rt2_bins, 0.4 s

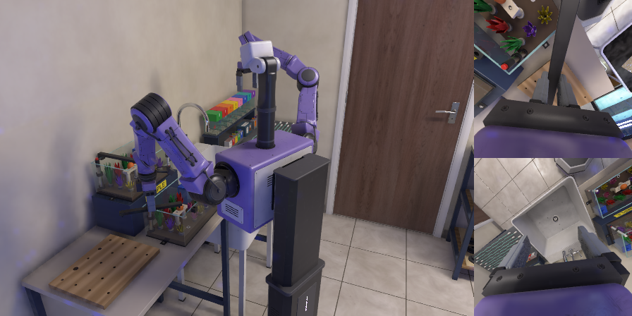R 474 -347 538, 0 0 -100, 0 100 0, 94. L 386 279 191, 0 1 -100, -89 45 0, 21. Base. Camera -699 858 929, 66 -63 -41, -70 -72 -1

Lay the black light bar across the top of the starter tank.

0 128 128 128 128 128 128 0 144 84 138 127 127 74 213 128 128 128
